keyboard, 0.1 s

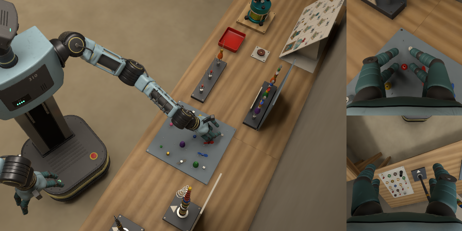R -373 1107 292, 0 100 0, 75 0 66, 112, tips 19 -66 131, 19 66 131, -19 66 131, -19 -66 131. L 252 1424 674, 72 68 9, 12 0 -99, 22, tips 19 19 131, 19 -19 131, -19 -19 131, -19 19 131. Base. Camera 2239, 4 88 46, 100 -5 0

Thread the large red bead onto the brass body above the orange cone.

L> x7 thumb 0 -5 0 index 0 5 0 middle 0 3 0 ring 0 -5 0
